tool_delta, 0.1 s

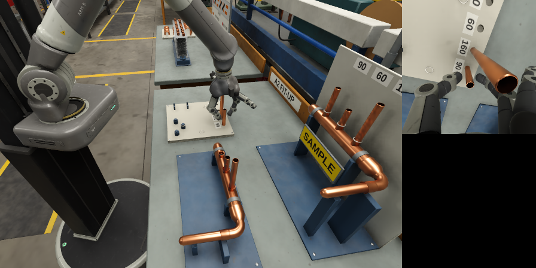R 95 525 734, 8 100 4, 92 -9 39, 30, tips 0 -28 176, 30 121 160, 0 25 178, -30 124 157. Camera 587, -1 66 75, 100 1 0

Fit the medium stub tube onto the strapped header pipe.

R501499500500500500493t500505500i500503497m500495500r500499500
